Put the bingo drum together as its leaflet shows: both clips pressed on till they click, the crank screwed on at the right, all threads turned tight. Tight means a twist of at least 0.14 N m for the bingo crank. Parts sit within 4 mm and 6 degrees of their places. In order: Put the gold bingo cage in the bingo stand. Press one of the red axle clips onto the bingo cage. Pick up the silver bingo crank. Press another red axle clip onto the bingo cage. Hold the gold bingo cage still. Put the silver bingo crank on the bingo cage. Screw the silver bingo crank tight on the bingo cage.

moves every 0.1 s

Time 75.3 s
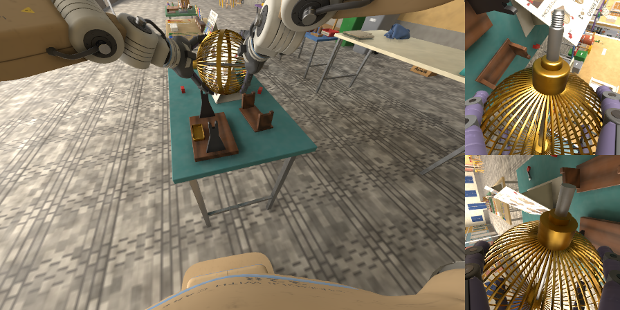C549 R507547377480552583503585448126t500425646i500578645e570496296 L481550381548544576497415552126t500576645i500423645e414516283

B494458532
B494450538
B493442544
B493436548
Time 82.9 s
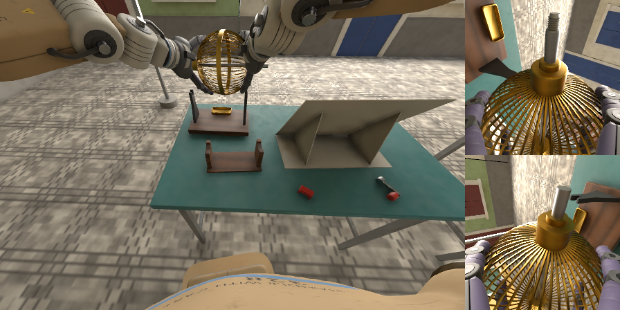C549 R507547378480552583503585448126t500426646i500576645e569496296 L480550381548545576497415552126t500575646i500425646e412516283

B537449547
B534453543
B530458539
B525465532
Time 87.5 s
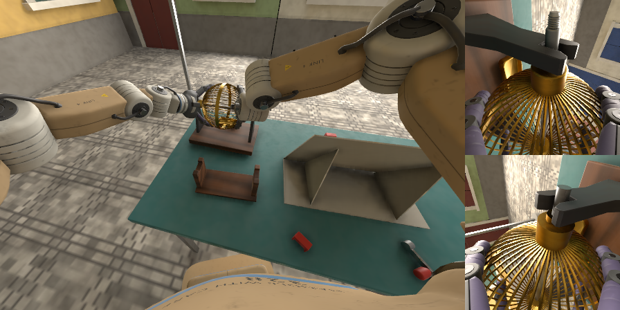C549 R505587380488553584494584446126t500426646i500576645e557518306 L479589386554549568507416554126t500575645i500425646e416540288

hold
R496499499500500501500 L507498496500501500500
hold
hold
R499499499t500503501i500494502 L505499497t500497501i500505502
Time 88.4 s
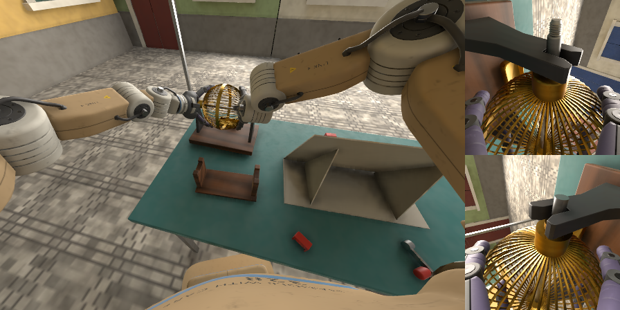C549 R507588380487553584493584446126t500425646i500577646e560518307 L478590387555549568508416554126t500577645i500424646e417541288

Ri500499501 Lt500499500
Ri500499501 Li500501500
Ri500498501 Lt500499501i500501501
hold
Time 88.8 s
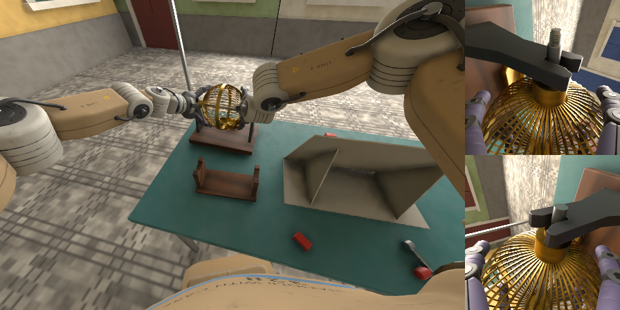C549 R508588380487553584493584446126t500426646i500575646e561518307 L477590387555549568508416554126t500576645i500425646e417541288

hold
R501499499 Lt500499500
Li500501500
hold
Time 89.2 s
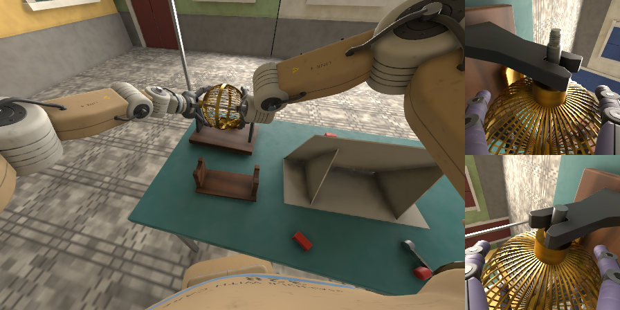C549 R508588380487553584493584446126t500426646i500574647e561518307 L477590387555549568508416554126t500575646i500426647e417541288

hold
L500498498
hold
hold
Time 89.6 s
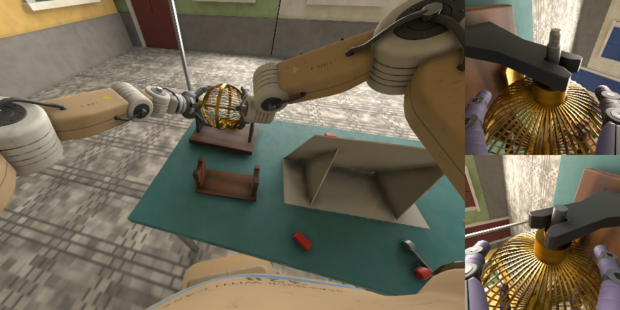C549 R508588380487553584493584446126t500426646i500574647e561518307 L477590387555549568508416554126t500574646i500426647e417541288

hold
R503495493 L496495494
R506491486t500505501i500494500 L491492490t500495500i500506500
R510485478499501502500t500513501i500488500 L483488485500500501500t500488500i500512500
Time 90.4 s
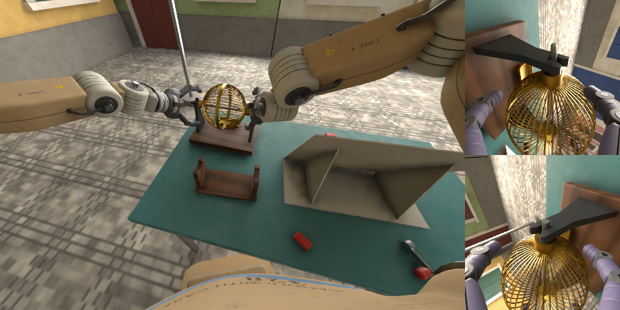C549 R518582368488559580476576440101t500441646i500558647e572510304 L465584376552554566514419556100t500559646i500442647e400531282

R554512496485520519500t500505500i500488500 L482505448494505510500t500495500i500511500e472478481
R558519502485520518500t500506500i500487500 L492515447492507511500t500494500i500511500e483483486
R559521505485521518500t500507500i500488500 L501520448491509514500t500493500i500511500e495483492
R559521505486522517500t500508500i500495500 L509522451490509516500t500492500i500504500e509482500
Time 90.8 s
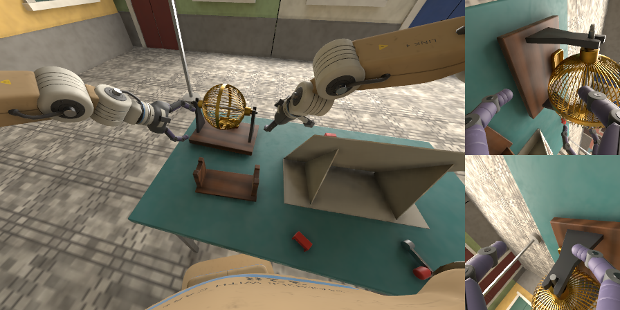C549 R541589368492571569440552439079t500448646i500544646e593515302 L460590355548568556531428561080t500552646i500456647e392522276

R557520505487521516500t500508500i500496500 L513521457490508516500t500492500i500505500e519484506
R556519504488522514500t500508500 L513519464490507514500t500492500e524487509
R553518504489522513500t500497500 L512515471491506513500t500501500i500501500
R544514502491518510500t500504500i500486498 L508509480494505509500t500496499i500513498
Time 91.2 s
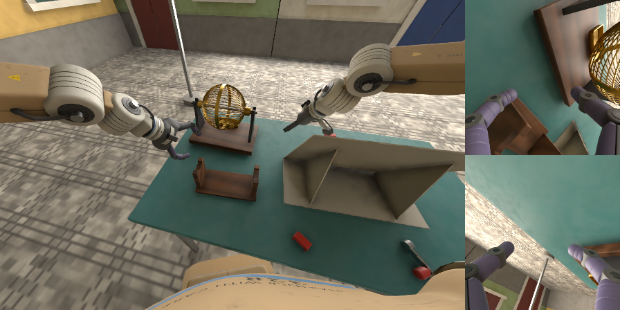C549 R563598369495581558415527455068t500456646i500540647e607522297 L465598340538582542550443565068t500544646i500460647e399516278

R537511501492515508500t500504500i500499500 L505506485496503506500i500501500
R526506499494511505500t500511499i500488498 L502503492497502503500t500496500
R516503499496508503500t500503500i500506501 Lt500498500
R508500499 L499499499
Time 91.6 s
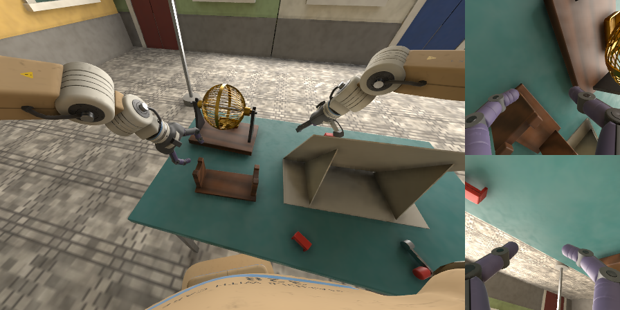C549 R575602370497586551407516468053t500462646i500532645e611525294 L466600336534586537556449566063t500541646i500462647e402515279

R502499499500502501500 Lt500499500
hold
hold
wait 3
R498498499 L499499499
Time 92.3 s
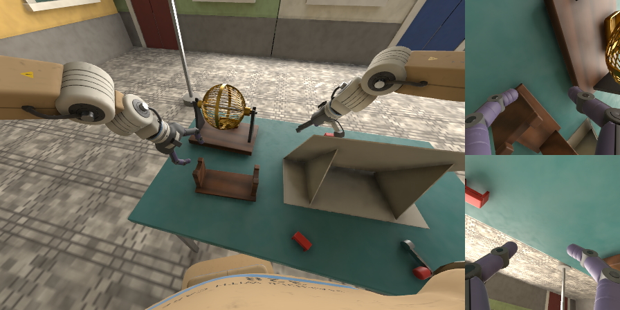C549 R576602370497586551406515470062t500460646i500539647e612525294 L466600336534586537556449566062t500540646i500461647e402515279

hold
hold
hold
R499496498 L500497499
R499490498e500503502 L500491499e497503502
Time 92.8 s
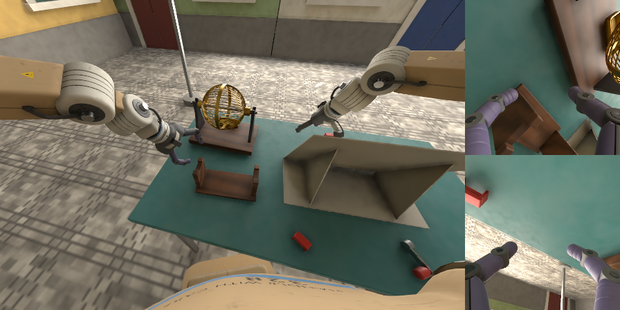C549 R576602370497586551406515470062t500460646i500539647e612525294 L466600336534586537556450566062t500540646i500461647e402515279

R499482499e502502502 L499482499501500500500e494501502
R500475499e502498502 L499475499e493496502
R500470498e500493501 L499471498e496491501
R500471498e499490501 L499472498e498489501
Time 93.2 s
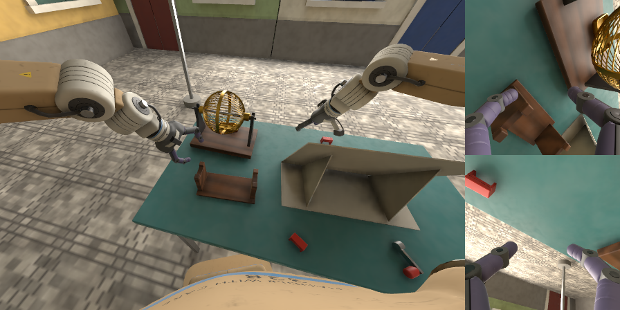C549 R576601371497586551406515470062t500460646i500539647e613532295 L466599337534586538556449566063t500540646i500461647e399521280

R499475498e497489502 L499475499e499489501
R499478499e497490502 L500478499e500490502
R499477499e497489502 L499477499e500489502
R499476499e497488502 L499476499e500488501
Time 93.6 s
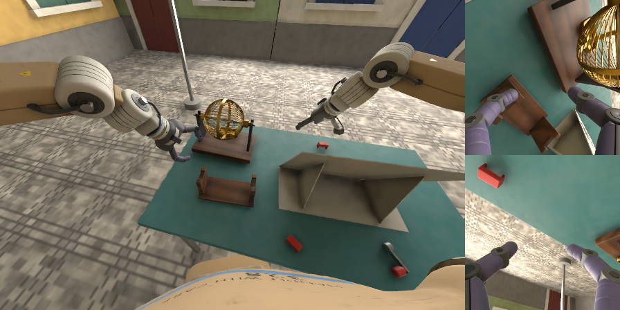C549 R576601371497586551406515470062t500460646i500539647e613536296 L466599338534586538556449566063t500540646i500461647e398525281

R499477498e496490502 L499478499e500489501
R499482498e496494502 L499484498e501494502
R499489499e496499502 L500489499e500499502
Re496503502 L499496498e501504502
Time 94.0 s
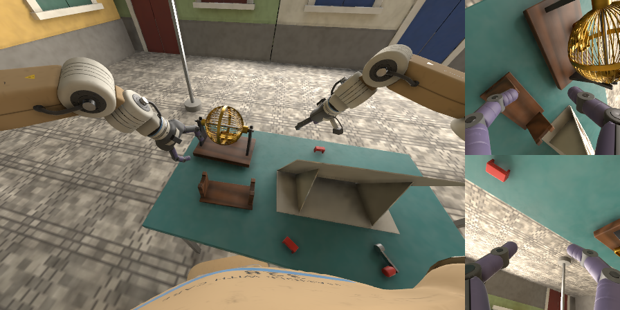C549 R576602372497586551406515470062t500460646i500539647e612541297 L466600339534586538556449566063t500540646i500461647e398530282

Le500504501
hold
hold
R500498498
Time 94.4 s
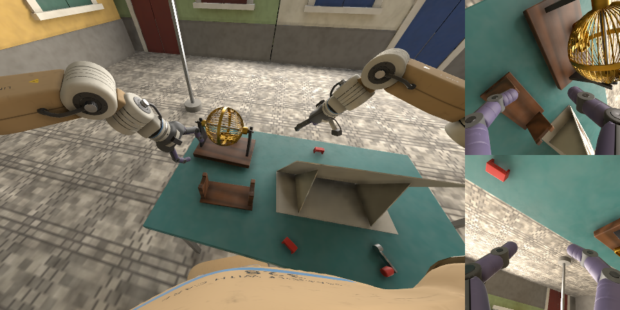C549 R576603372497586551406515470062t500460646i500539647e612543296 L466601339534586538556449566063t500540646i500461647e397531282

R505503499500502500500
R511508499499504501500
R520515498498508502500
R529520496498511504500
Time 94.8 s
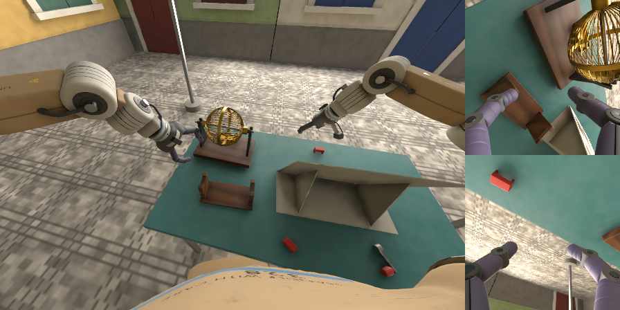C549 R582608372499587549403512477062t500460646i500539647e614544295 L466601339534586538556449566063t500540646i500461647e397531282

R539525495498514505500
R545529494498517505500
R547531494497518505500
R543532496498518505500
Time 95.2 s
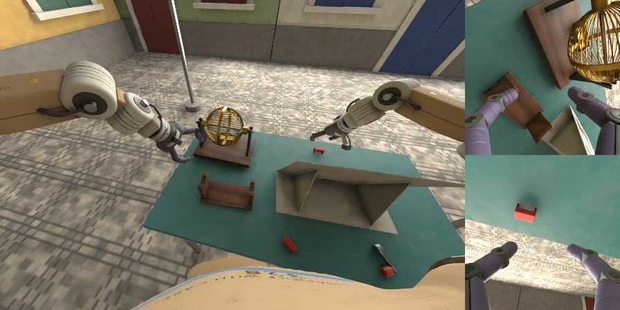C549 R600621370504589545400504500062t500460646i500539647e619549290 L466601339534586538556449566063t500540646i500461647e397531282

R532532502498516504500
R519530506499514503500
R508523507500510502500
R503515505500507501500
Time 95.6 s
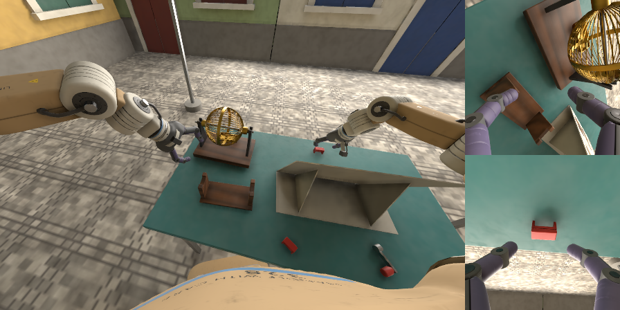C549 R608633373508590543402500518062t500460646i500539647e616554291 L466601339534586538556449566063t500540646i500461647e397531282

R500506502
hold
hold
hold
R499501501
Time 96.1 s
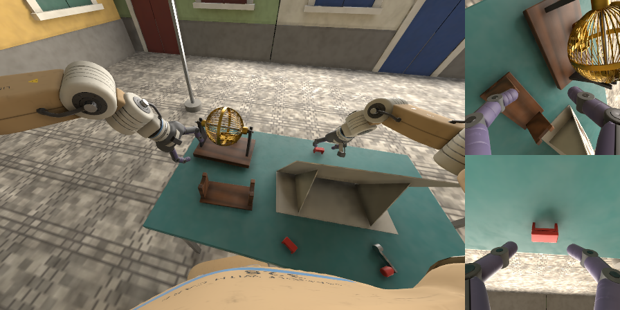C549 R608634373508590542402500519062t500460646i500539647e615555292 L466601339534586538556449566063t500540646i500461647e397531282

R499506503
R499511505
R499514506t500505500i500495500
R500515506t500507499i500489498
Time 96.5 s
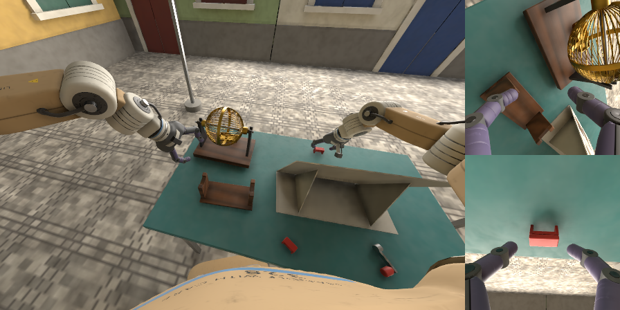C549 R608639376508590542402500519061t500461646i500539647e611558294 L466601339534586538556449566063t500540646i500461647e397531282

R500513505t500504500i500496500
R500509504t500509499i500487498
R500505502t500500501i500502501
R500502500
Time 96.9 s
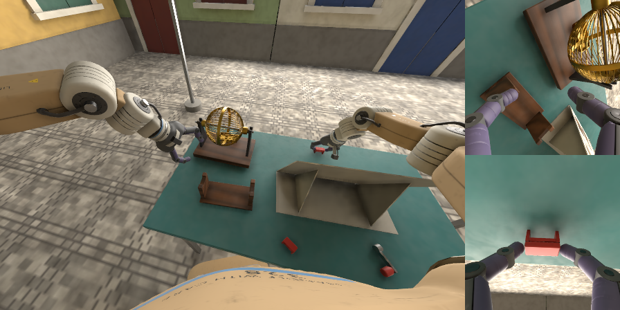C549 R609644378508590542402500519042t500469646i500528646e607560297 L466601339534586538556449566063t500540646i500461647e397531282

hold
Rt500498500
Rt500506500i500495500
Rt500506500i500495500
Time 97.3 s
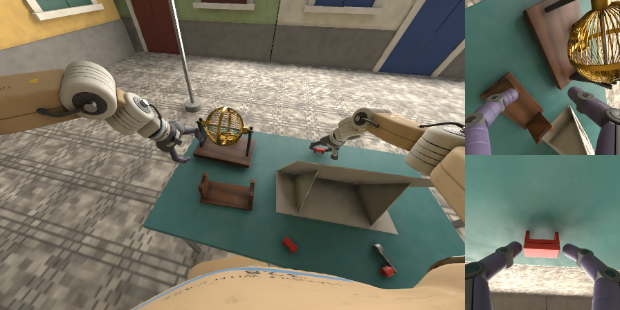C549 R609644378508590542402500519049t500467646i500533647e607560297 L466601339534586538556449566063t500540646i500461647e397531282

Ri500495500
Rt500506500i500495500
Rt500502500i500499500
Rt500512496i500483495
Rt500523491i500466486
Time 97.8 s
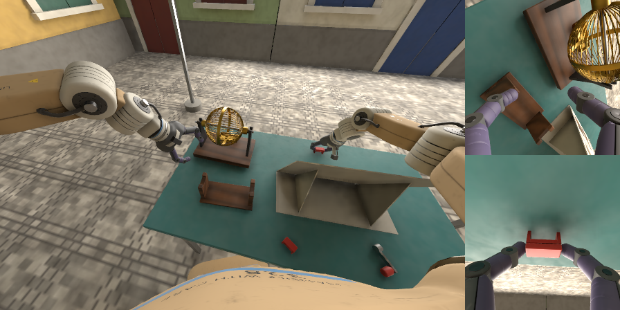C549 R609644378508590542402500519039t500473646i500529647e607560297 L466601339534586538556449566063t500540646i500461647e397531282

Rt500530486i500456478
Rt500529487
Rt500529487
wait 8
R499490497
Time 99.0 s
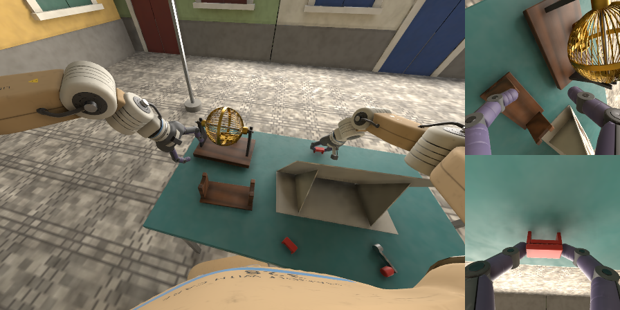C549 R609644378508590542402500519036t500475645i500528646e607560297 L466601339534586538556449566063t500540646i500461647e397531282

R498481497500499500500
R494471498498493500500
R486464498496487499500
R471460498495481499500
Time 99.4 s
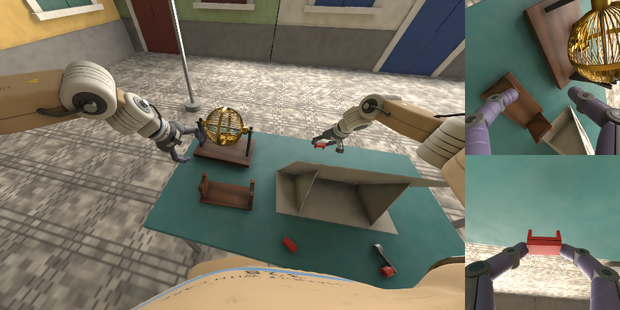C549 R605633378504591540400501508036t500475645i500528646e609555297 L466601339534586538556449566063t500540646i500461647e397531282

R458460498494477499500
R448464497494475499500
R445468497495476499500
R441470496496476500500
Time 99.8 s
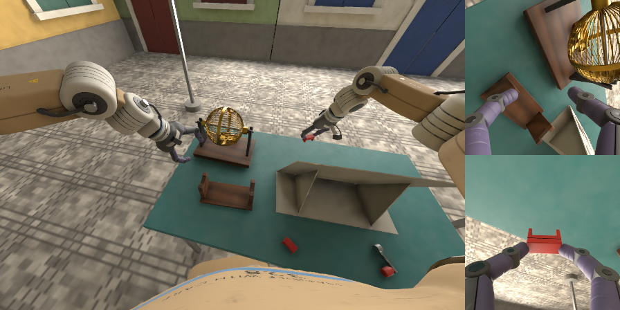C549 R585619377493594533403502474036t500475645i500528646e604547302 L466601339534586538556449566063t500540646i500461647e397531282

R442471496497476500500
R441471496497476501500e465477516
R441472496498476502500e462472515
R442471497499476502500e460473512 Le502501501
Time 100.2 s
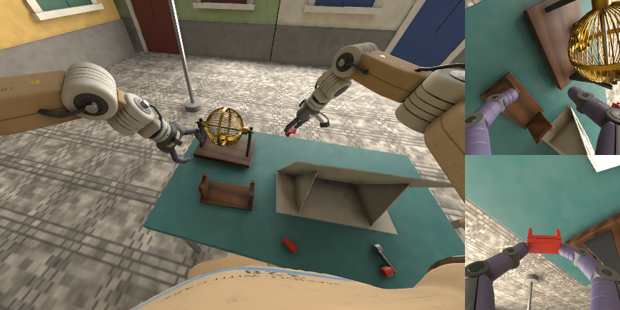C549 R561610377481595526418499443036t500475645i500528646e593540307 L466602339534586538556449566063t500540646i500461647e397533282

R441471496500476502500 L500498499500500500500
R443474495500476502500
R443472496501477503500e447482505
R444477496501476504500e441485502
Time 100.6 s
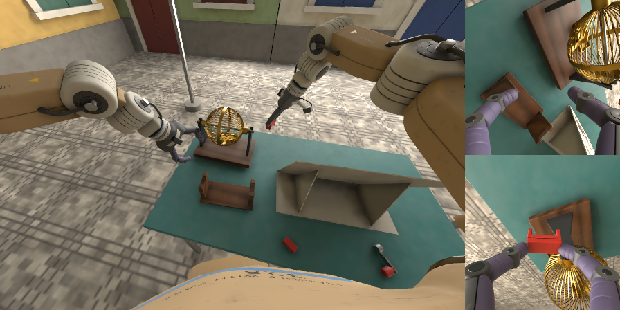C549 R537597376470594518441497419036t500475645i500528646e575530310 L466601339534586538556449566063t500540646i500461647e398531282

R447482496502476505500e440494498
R456492497504477505500
R469504496504480504500
R485512496503486503500
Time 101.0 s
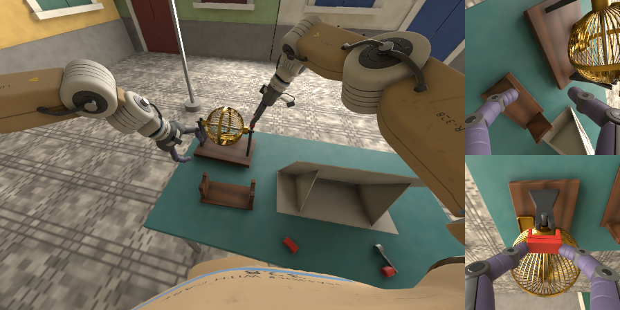C549 R521596376461591511469499405036t500475645i500528646e558529310 L466600339534586538556449566063t500540646i500461647e398531282

R495513496502492503500
R500509496501496502500
hold
hold
hold
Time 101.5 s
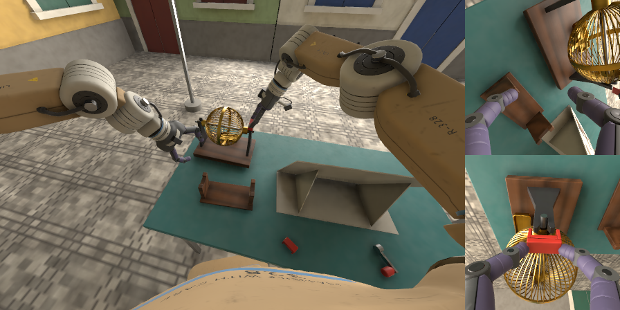C549 R520599376458590510474499403036t500475645i500528646e558531310 L466600339534586538556449566063t500540646i500461647e398531282

hold
hold
R502499495t500528488i500456478
R502500495
hold
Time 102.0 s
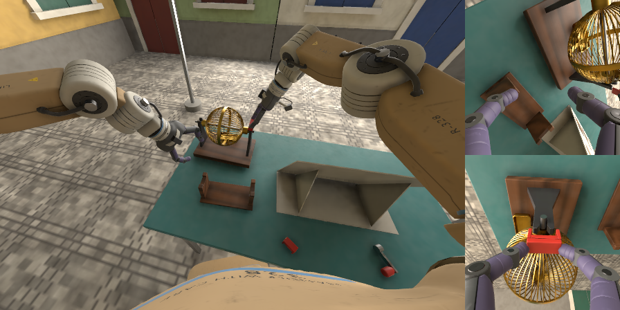C549 R520599376458590510474499403036t500475645i500528646e559531310 L466600339534586538556449566063t500540646i500461647e398531282

hold
hold
R500500496499501496500
R499501497498501492500
R497503498498501491500
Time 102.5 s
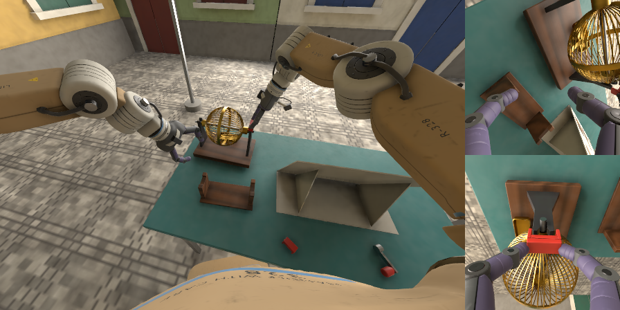C549 R520600376463593509473499404036t500475645i500528646e554532310 L466600339534586538556449566063t500540646i500461647e398531282

R496506497498500492500
R498507497499500495500
R500507497
R501505497
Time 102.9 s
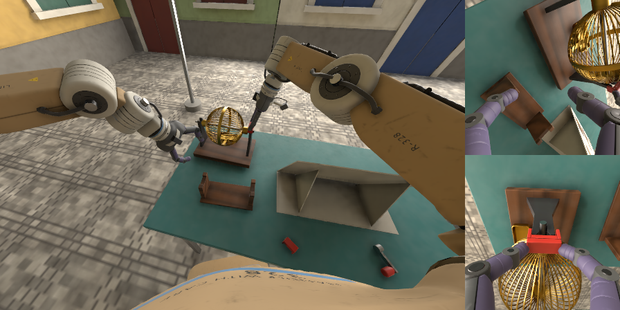C549 R519603376471595507473499404036t500475645i500528646e549535309 L466600339534586538556449566063t500540646i500461647e398531282

R501503496
R503501496
R504501495
R503501496
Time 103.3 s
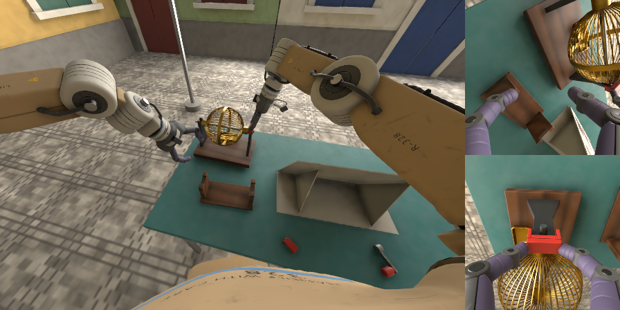C549 R520604376470595507473499404036t500475645i500528646e549536309 L466600339534586538556449566063t500540646i500461647e398531282

R501500497
hold
hold
hold
hold
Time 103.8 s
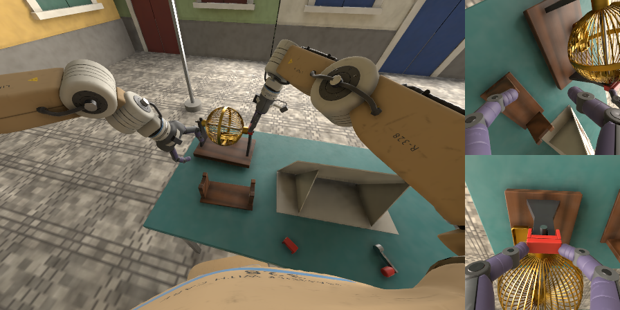C549 R520605376470595507473499404036t500475645i500528646e549536309 L466600339534586538556449566063t500540646i500461647e398531282

R501501496
R500504496
R501506496
R501507496
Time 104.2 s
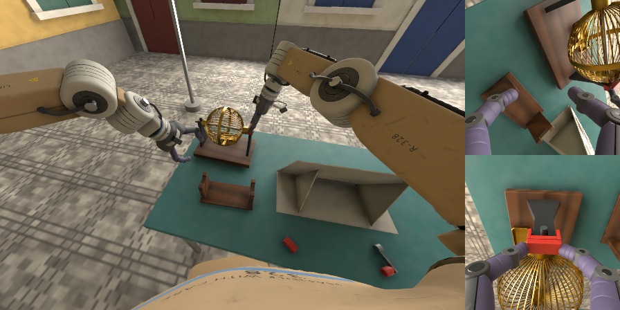C549 R520606376470595508473500404036t500475645i500528646e549537309 L466600339534586538556449566063t500540646i500461647e398531283

R501509496
hold
R501505496t500529487i500457479
R501502496
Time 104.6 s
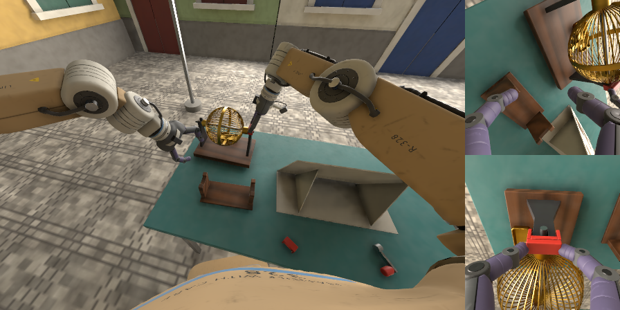C549 R520606376470595508473500404036t500475645i500527646e549537310 L466600339534586538556449566063t500540646i500461647e398531283

R501499496
R501496496
R501496496
hold
hold
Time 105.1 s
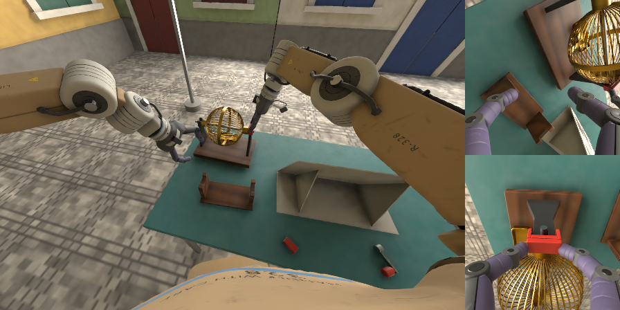C549 R520605376470595507473499404036t500475645i500528646e549536309 L466600338534586538556449566063t500540646i500461647e398531282

Rt500515495i500476493
Rt500501500i500499500
Rt500498500i500502500
R501498496t500496500i500504500
Rt500489500i500509500
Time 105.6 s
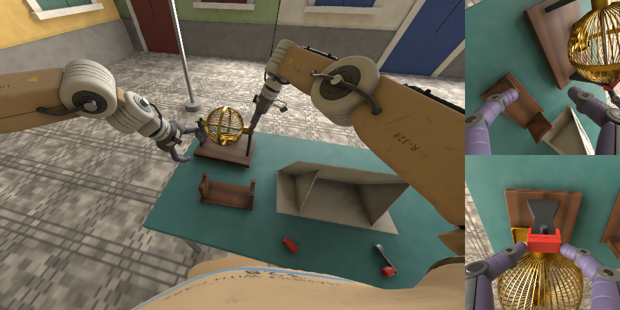C549 R520605376470595507473499404042t500472646i500531647e549536309 L466600339534586538556449566063t500540646i500461647e398531282

Rt500485500i500513500
Rt500489500i500509500
Rt500495500i500504500
hold
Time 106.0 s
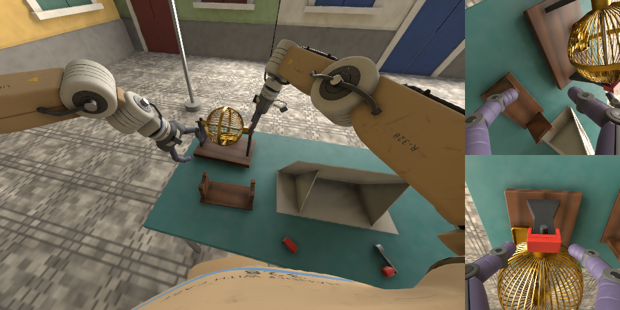C549 R520605376470595507473499404065t500459646i500541647e549536309 L466600339534586538556449566063t500540646i500461647e398531282

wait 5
R501493496 L499502493500503502500
R501485496500501500500t500506500i500494500 L498506485500506505500
R501477496500505500500t500503500i500496500 L496512475500511508500
R502471495499510500500t500513499i500481497 L495516468499515510500
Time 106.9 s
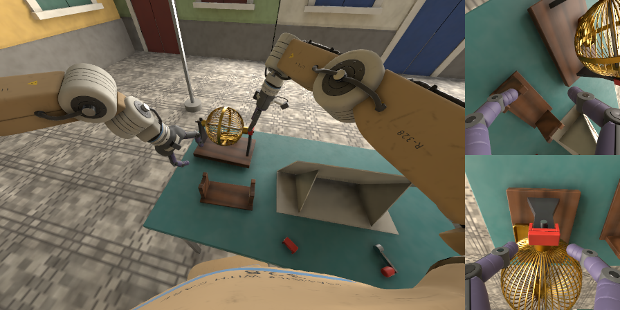C549 R520600376471595508471499404058t500462646i500537647e549533309 L465603333532588535564453561063t500540646i500461647e397531282

R505464491499517501500t500505500i500495500 L493522459498520513500
R509460487498523502500t500504500i500495500e514468497 L493525452498524515500
R515460481497526502500t500504500i500494500e535463498 L493527450497526515500
R519458477497527502500t500515497i500478494e553462496 L493527450497526514500
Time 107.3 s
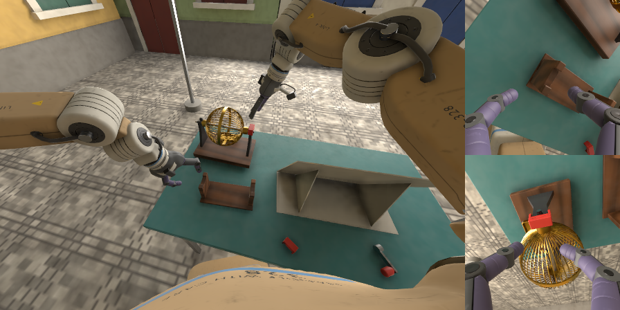C549 R523586373472595514444496417043t500469646i500529646e557520308 L462614315524594524587469537063t500540646i500461647e398532282

R520459476498526502500t500504500i500494499e553467492 L494523456496523512500
R518463478499524503500t500497501i500506501e539473490 L495517465496518509500
R515468481499521503500e527479490 L495513474497514506500
R511475485498517503500i500509502e516484490 L497508483498509504500
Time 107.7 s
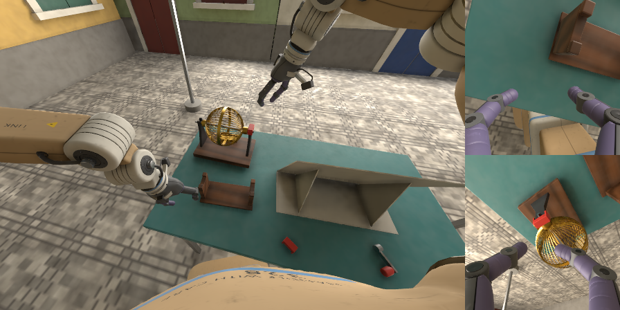C549 R529570366475594523420493441037t500472646i500525646e576508304 L459622301516598515598482513063t500540646i500461647e399534283

R507482490498511502500e506488493 L498503492499504502500
R505488494499507501500e501492495
R502493496 L500499499
R500497497500501500500
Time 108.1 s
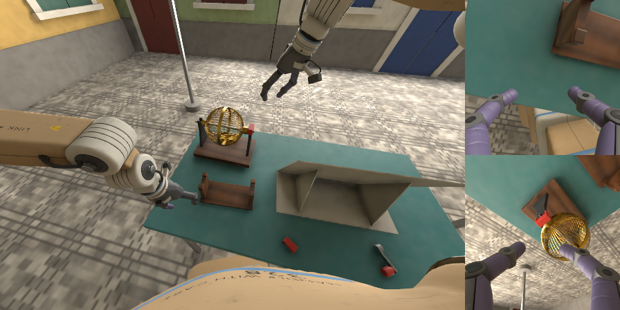C549 R532565363476594524413490451042t500470646i500529647e579504301 L459623299515598513598484509063t500540646i500461647e400534284

hold
hold
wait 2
R500499499
R499499500
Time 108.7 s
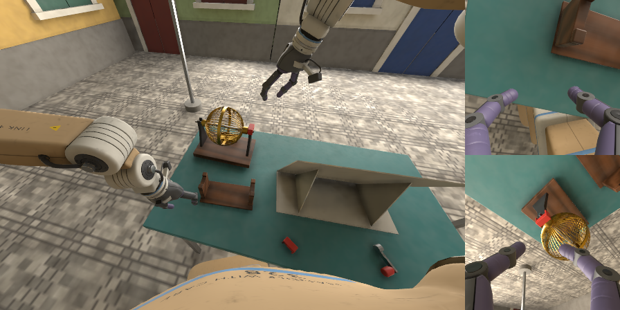C549 R532565363476594524413490451042t500470646i500529647e579504301 L459623299515598513598484509063t500540646i500461647e400534284

hold
hold
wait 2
B499499495
R500499498 B496498485
